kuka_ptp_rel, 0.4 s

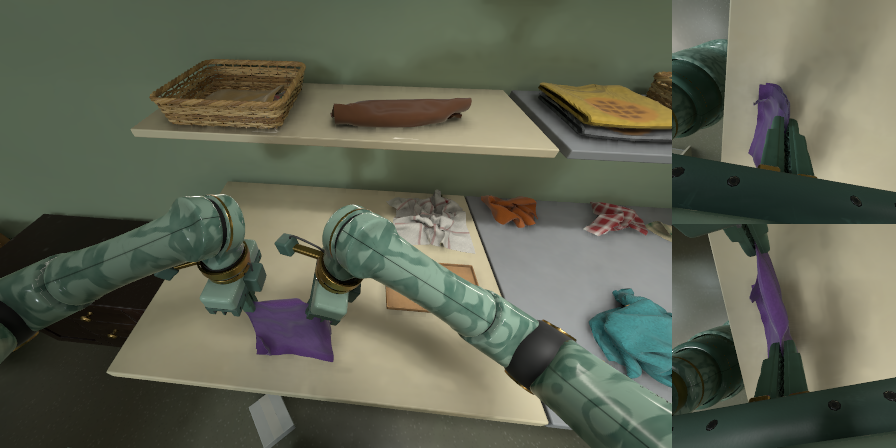R joints 49 6 -61 110 94 -125 34, 354 72 961, 1 34 -94, 100 0 2, 3. L joints 51 45 -56 131 116 -136 33, 349 188 960, 2 -1 -100, 100 0 2, 3. Torso joints 367. Base. Head 6 46. Camera 136 8 1405, 69 7 -72, 10 -99 0

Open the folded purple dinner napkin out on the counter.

R: PTP_REL {A1 0.23, A2 -1.00, A3 2.42, A4 -6.76, A5 -0.15, A6 2.15, A7 -6.62}
R: GRIP(5.5)
L: PTP_REL {A1 -0.40, A2 -3.20, A3 1.58, A4 -7.25, A5 0.22, A6 -1.64, A7 -3.97}
L: GRIP(0.0)
